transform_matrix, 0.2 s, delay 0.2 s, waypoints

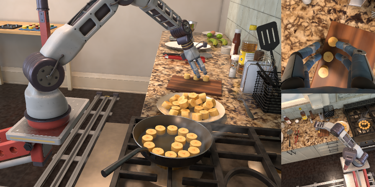R 908 450 969, 49 8 -87, 17 -98 1, 39, tips 18 -28 147, 18 28 146, -18 28 146, -18 -28 146. Base. Camera 742 -868 1398, -10 91 -40, 99 12 3
matrix: 0.853 0.174 0.491 0.908 0.154 -0.985 0.080 0.450 0.498 0.007 -0.867 0.969; gripper: 0.039; thumb: 0.018 -0.028 0.147; index: 0.018 0.028 0.146; middle: -0.018 0.028 0.146; ring: -0.018 -0.028 0.146
base: 0.000 0.000 0.000

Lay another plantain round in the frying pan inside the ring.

matrix: 0.855 0.180 0.487 0.907 0.161 -0.984 0.081 0.450 0.494 0.009 -0.870 0.961; gripper: 0.027; thumb: 0.018 -0.020 0.146; index: 0.018 0.020 0.145; middle: -0.018 0.020 0.145; ring: -0.018 -0.020 0.145
